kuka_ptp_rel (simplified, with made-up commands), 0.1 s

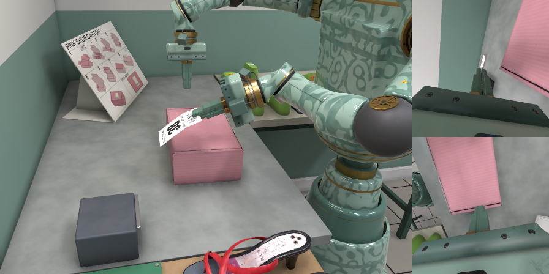R joints 102 37 -100 90 127 -88 -13, 532 -157 180, 0 20 -98, 100 -1 0, 0. L joints 77 39 -92 125 28 -91 28, 545 100 198, 91 -16 -39, -39 2 -92, 0. Torso joints 321. Base. Camera 681 825 534, -19 -86 -47, -98 20 3

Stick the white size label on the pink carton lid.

R: PTP_REL {A1 -0.10, A2 -0.04, A3 -0.01, A4 -0.09, A5 -0.05, A6 0.05, A7 -0.07}
L: PTP_REL {A1 -1.71, A2 -4.84, A3 -0.17, A4 -0.85, A5 0.34, A6 -5.71, A7 2.39}
